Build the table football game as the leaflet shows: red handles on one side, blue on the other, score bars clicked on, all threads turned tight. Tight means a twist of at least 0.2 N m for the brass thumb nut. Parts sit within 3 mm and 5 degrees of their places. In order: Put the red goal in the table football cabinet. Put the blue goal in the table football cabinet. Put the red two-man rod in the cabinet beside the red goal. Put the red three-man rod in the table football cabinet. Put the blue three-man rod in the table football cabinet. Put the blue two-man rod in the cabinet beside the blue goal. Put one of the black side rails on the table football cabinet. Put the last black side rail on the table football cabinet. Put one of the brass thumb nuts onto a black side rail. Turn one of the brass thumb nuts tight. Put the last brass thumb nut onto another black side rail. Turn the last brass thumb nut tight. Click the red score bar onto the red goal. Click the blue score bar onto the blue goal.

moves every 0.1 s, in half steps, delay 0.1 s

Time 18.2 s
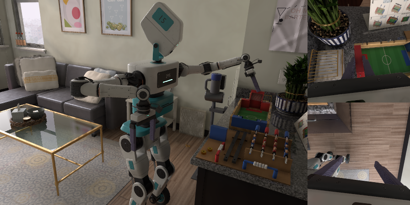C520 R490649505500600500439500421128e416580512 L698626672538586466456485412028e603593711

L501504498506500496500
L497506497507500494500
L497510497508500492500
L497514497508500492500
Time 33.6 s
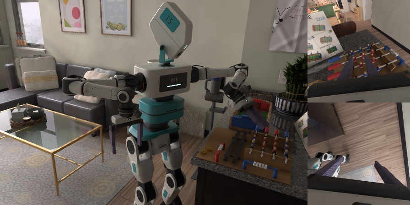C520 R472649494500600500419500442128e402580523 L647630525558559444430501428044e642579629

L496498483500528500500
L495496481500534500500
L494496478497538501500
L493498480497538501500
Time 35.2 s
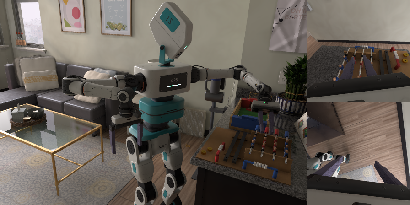C520 R472649494500600500419500442128e402580523 L642631510480558421403500525035e643585637

L491518490499528502500
L494524493497520501500
L497522497498510499500
L500516500
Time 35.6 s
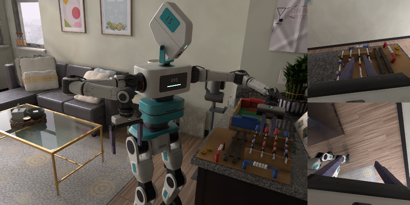C520 R472649494500600500419500442128e402580523 L640635508462557427411499546035e643591629

hold
hold
L500500500
hold
L501502498
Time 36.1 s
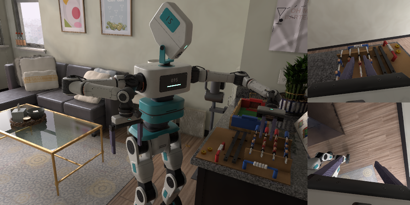C520 R472649494500600500419500442128e402580523 L640637508462557427412500547035e643592628

L497516492
L490532487
L491542485
L493546486
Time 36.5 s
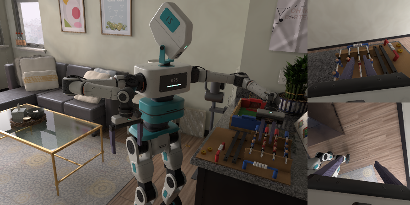C520 R472649494500600500419500442128e402580523 L639643506462557428412500547035e642594626

L496538489
L494528493
L497516497
hold
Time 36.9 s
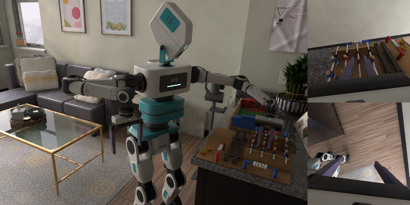C520 R472649494500600500419500442128e402580523 L638650504462557427412500547035e642598624

hold
L500500500500502500466
hold
hold
hold
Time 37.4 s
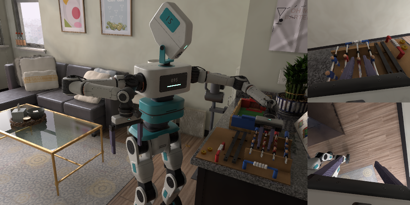C520 R472649494500600500419500442128e402580523 L638650504461557428412500547035e642598623

hold
hold
L500496500
L500474500
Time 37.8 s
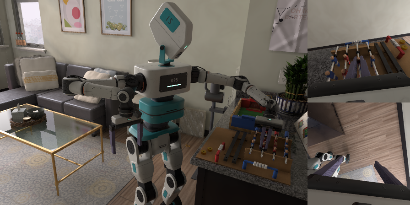C520 R472649494500600500419500442128e402580523 L638650504461557428412500547012e642598623

L500446500e503468508
L502418501
L502404505503498499500
L513418532503490499500
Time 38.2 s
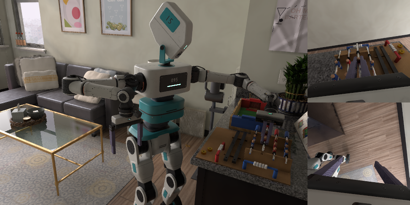C520 R472649494500600500419500442128e402580523 L638639504461557427412500547012e642592624

L529442565500480500500
L539466586499474502500
L542484596500470500500
L541492598500470500500
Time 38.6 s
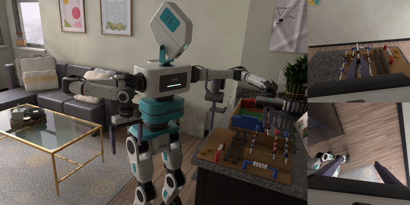C520 R472649495500600500419500442128e402580523 L644625516472558423406500534012e643585641

L541492598502470501500
L543492599502470501500
L543494599502470501500
L543494599500470500500
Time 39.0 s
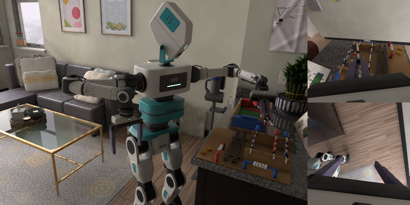C520 R472649494500600500419500442128e402580523 L654623541494557418400500507012e634587671

L544494599500470500500
L544494601502468501500e443520573
L542496601502468501500e441528566
L542496601502470501500e442524560
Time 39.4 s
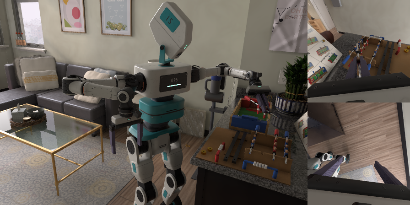C520 R472649494500600500419500442128e402580523 L663622561512557419401500486012e625590685

L544498601502470501500e440516553
L543498603502468501500e438516549
L543496603500468500500e439516541
L543498603502468501500
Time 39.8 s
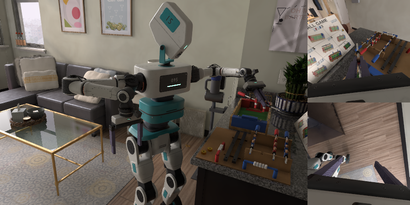C520 R472649494500600500419500442128e402580523 L672621584531557424407500462012e611595697

L543498603502468501500
L542500605502468501500
L542500605500468500500e449510522
L542500605500468500500e453510519
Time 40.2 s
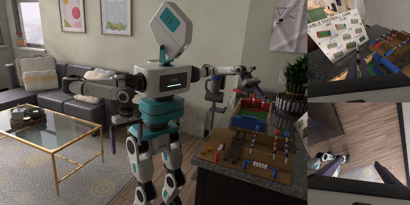C520 R472649494500600500419500442128e402580523 L682620608548558434419500441012e597596705

L542500605502468501500e458502517
L541500607502468501500e464500513
L539502606500468500500e467500510
L538510603500470500500e470502509
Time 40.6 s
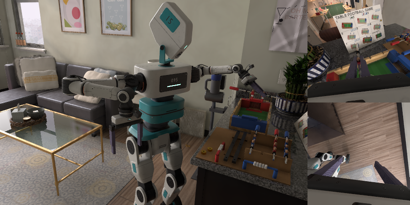C520 R472649494500600500419500442128e402580523 L692620634564558450439499421012e586598709

L535522596503472499500e479506504
L524548565502480501500
L511570531500490500500
L504568511
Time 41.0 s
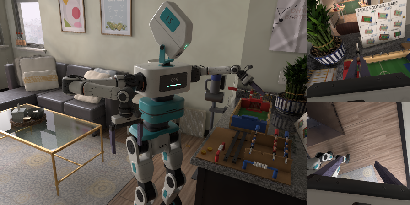C520 R472649494500600500419500442128e402580523 L698628652572558462453500412012e582600709

L499552502
L498534499
L498518499
L500508500
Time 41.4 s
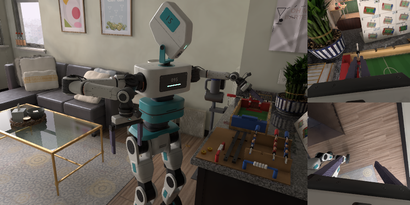C520 R472649494500600500419500442128e402580523 L699639652573557462454500411012e581602709

hold
hold
hold
L501510498501498503500
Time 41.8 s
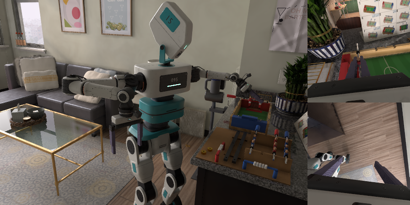C520 R472649494500600500419500442128e402580523 L699639652573557462454500411012e581602709

L501520498e503508499
L501522498
L500520500
L499518502
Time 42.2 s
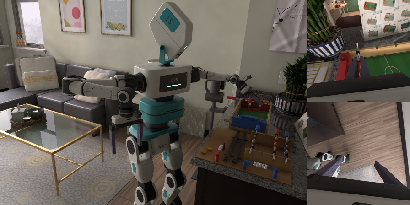C520 R472649494500600500419500442128e402580523 L699644652572558463455500411012e582603709

L499518502
L500516500
L500512500
L500506500
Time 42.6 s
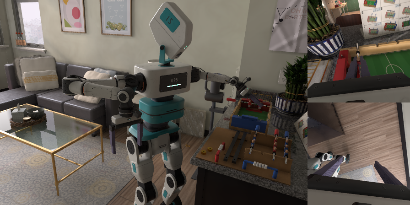C520 R472649494500600500419500442128e402580523 L699647652573558463455500411012e582604709

hold
hold
L497504501501500503516
hold
hold
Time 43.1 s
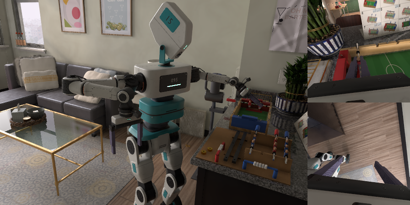C520 R472649494500600500419500442128e402580523 L699648652573558463455500411022e582604709

hold
L500484500
L500460500
L492436494500502500500e497488503
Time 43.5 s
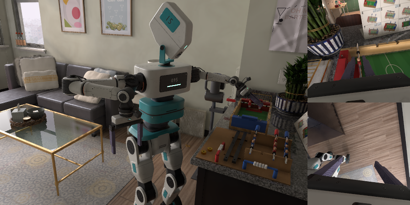C520 R472649494500600500419500442128e402580523 L699644652572558463455500411028e582602709

L481420488500506500500e491484505
L474430463502514501506e504482502
L471462425503524503500e523486497
L473486399502530505500e541492491
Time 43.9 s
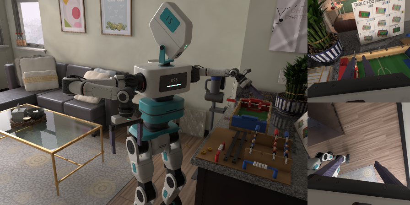C520 R472649494500600500419500442128e402580523 L693630643567560456445500416028e583599709

L472496392503534503500e547496487
L472498392503534503500e553494483
L471498394503532503500e556490481
L469498393503532503500e560488476
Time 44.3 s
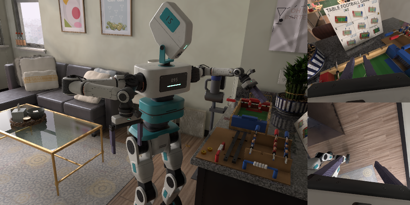C520 R472649494500600500419500442128e402580523 L687629619553563443426500433034e595597706

L469498395503534503500e563492470
L470500396505534504500e568490464
L472500397506532502500e571488456
L472502397504532502500
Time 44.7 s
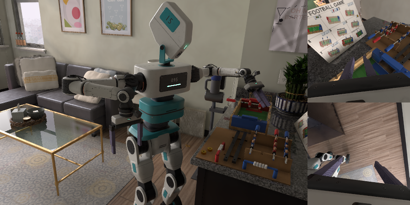C520 R472649494500600500419500442128e402580523 L681629596535566434411500454034e610595698

L470502398504532502500
L469502400504532502500
L469502400504534502500
L472502399506532502500
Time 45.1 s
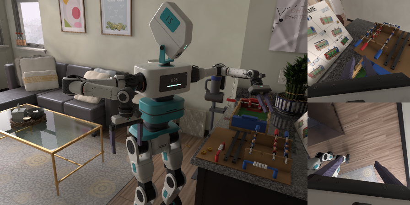C520 R472649494500600500419500442128e402580523 L674629573516569429402500478034e625590685

L472504399506532501500
L469504400504532500500
L470504402504532500500
L471504400504532500500
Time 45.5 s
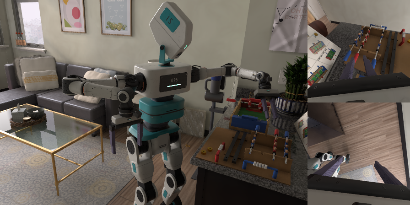C520 R472649494500600500419500442128e402580523 L668630553500572431400500500034e634587670

L471506400503532499500e532480394
L473506401503532497500e524486393
L474502402503532497500e516494385
L471510405504530500500e507494377
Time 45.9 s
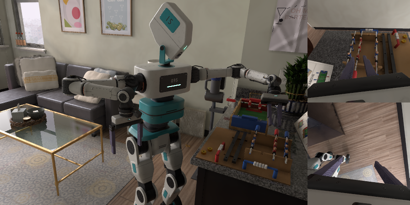C520 R472649494500600500419500442128e402580523 L661632528481575436404500529034e643583639

L474512408505530498500e494500376
L478514423503524497500
L484522450501516498500
L496522474501508498500
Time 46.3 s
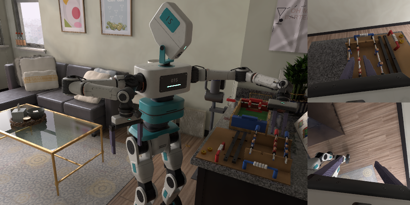C520 R472649494500600500419500442128e402581523 L656635511470577443411499546034e641584616

L500516489
L499510497
hold
hold
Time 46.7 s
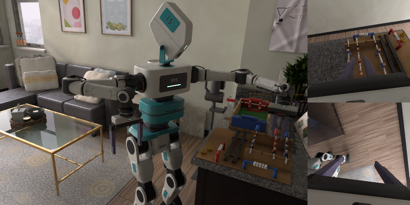C520 R472649494500600500419500442128e402581523 L655638510470577444412500547034e640585614

L502500501
hold
L499510497
L495526491
L492540488
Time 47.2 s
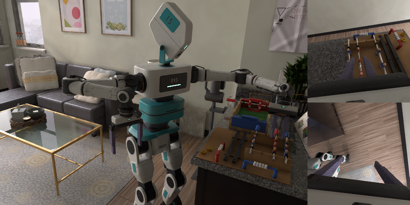C520 R472649494500600500419500442128e402581523 L655639510470577444412500547034e640587614

L494546489
L497542492
L499532493
L498518495
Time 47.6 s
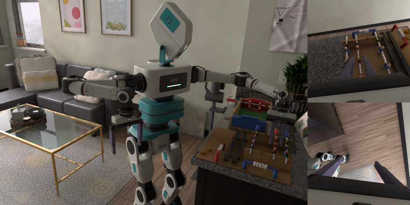C520 R472649494500600500419500442128e402581523 L654649507470577444412500547034e639591611

L498508499
L500502500
hold
L500500500500500500466
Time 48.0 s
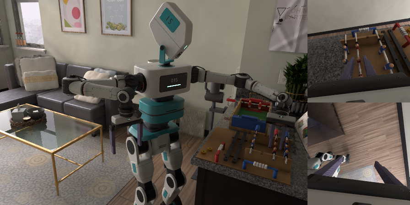C520 R472649494500600500419500442128e402581523 L654651507470577444412500547034e639591611

hold
hold
hold
hold
hold
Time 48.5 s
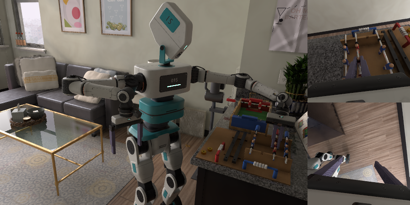C520 R472649494500600500419500442128e402581523 L654651507470577444412500547012e639591611

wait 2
L500484500
L500456500
L500426500
L500406500
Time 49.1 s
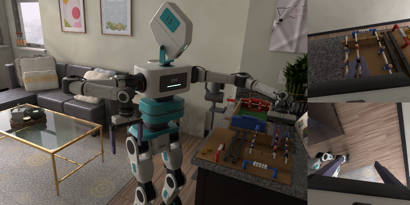C520 R472649494500600500419500442128e402581523 L654646507470577443412500547012e640589612

L503410519500492500500
L507434549500478500500
L512458575500470500500e516470609
L512476583499466502500e508482619
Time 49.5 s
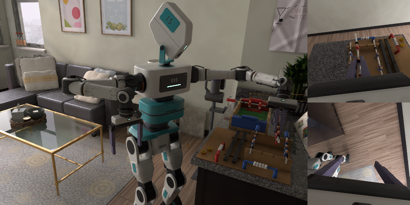C520 R472649494500600500419500442128e402581523 L655628512475577441408500539012e641581620

L511488585499464502500e500492611
L511492585502464501500
L511492585502464501500
L511492585502464501500
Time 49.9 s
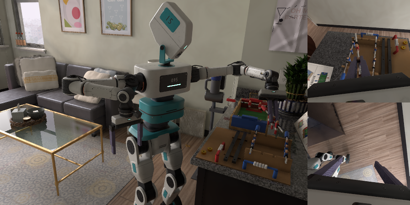C520 R472649494500600500419500442128e402580523 L658624533495577436400501508012e641579651

L513494586502464501500
L513494586502464501500
L512494588501464503500
L514494589501464503500
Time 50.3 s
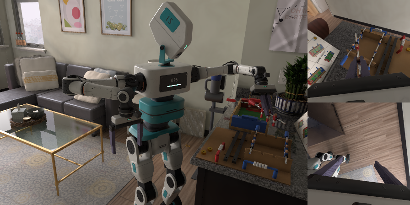C520 R472649494500600500419500442128e402580523 L661623550511576436401501484012e636582665

L514496589502464501500
L514496589502464501500
L512498590502464501500
L513498591502464501500
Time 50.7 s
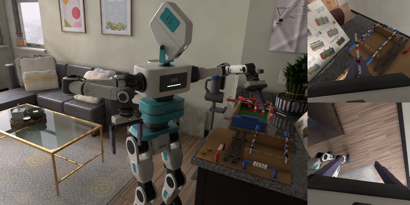C520 R472649494500600500419500442128e402580523 L664621570528576442410500457012e628589680

L513498591502464501500e460536542
L513500592502462501500
L511502592502462501500
L511502592502464501500
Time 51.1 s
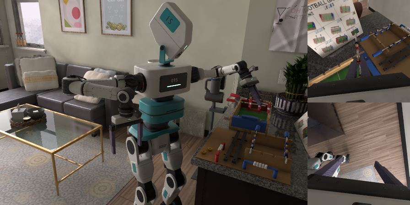C520 R472649494500600500419500442128e402580523 L667621593545576454428500430012e616599693

L512506590502464501500
L512514590502464501500e456526527
L510536574502470501500e455526524
L505564544502484501500e456520521
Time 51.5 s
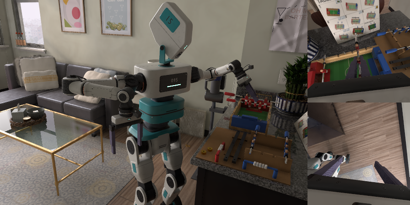C520 R472649494500600500419500442128e402580523 L669624613556576467450500413012e605604699

L501572518502494501500e464512517
L498560504e478504510
L498542499e489502504
L500524500
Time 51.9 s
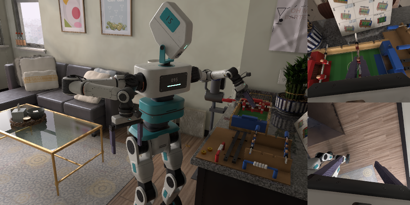C520 R472649494500600500419500442128e402580523 L669638617557577471454500411012e599606702

L500512500
hold
hold
hold
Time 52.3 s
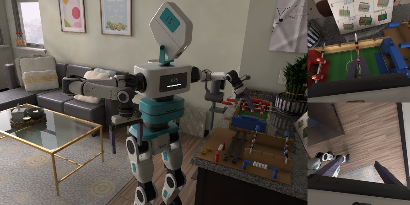C520 R472649494500600500419500442128e402580523 L669640617557577471454500411012e599606702

L500508500
L498518499502500501500
L498522499
L498520499
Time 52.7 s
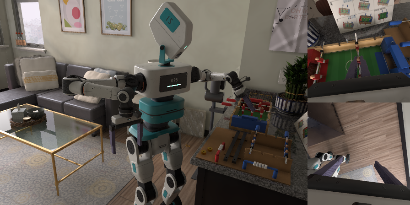C520 R472649494500600500419500442128e402580523 L669644616557577471454501411012e599606702

L499518502
L500518500
L500514500
L500510500
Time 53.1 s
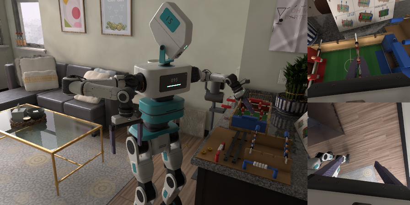C520 R472649494500600500419500442128e402580523 L669647617557577471454501411012e598606703

L500506500
hold
hold
L499502502500500500516
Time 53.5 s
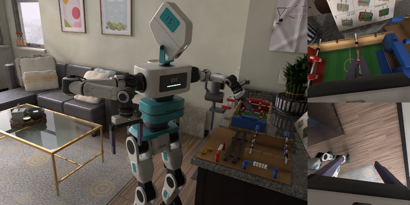C520 R472649494500600500419500442128e402580523 L669648617557577471454501411012e598606703

hold
hold
L500500500
hold
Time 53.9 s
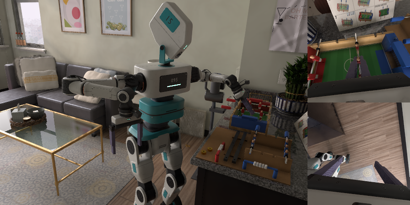C520 R472649494500600500419500442128e402580523 L669648617557577471454501411027e597606703

hold
L500496500
L500480500
L498460499e509500493
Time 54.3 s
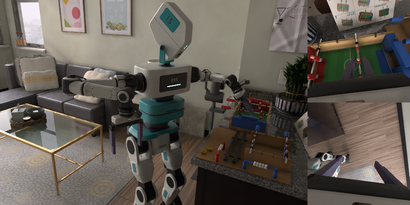C520 R472649494500600500419500442128e402580523 L669646617557577471454501411028e598606703

L493442501e509504493
L489434504e513502490
L491442505
L495458502
